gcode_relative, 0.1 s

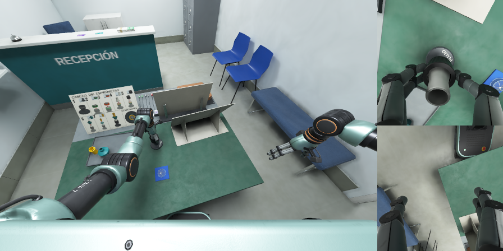R 379 -449 288, 0 0 -100, 0 100 0, 126, tips 0 -75 146, 12 74 147, -12 74 147. L 602 230 92, 2 0 -100, -80 -59 -2, 50, tips 0 33 144, 12 -33 146, -12 -34 146. Base. Head 0 52. Camera 125 -3 835, 62 0 -79, 0 -100 0

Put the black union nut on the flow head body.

T2 G91 G1 X0.0 Y0.0 Z0.0 A0.1 B0.0 C-11.9 S35.2
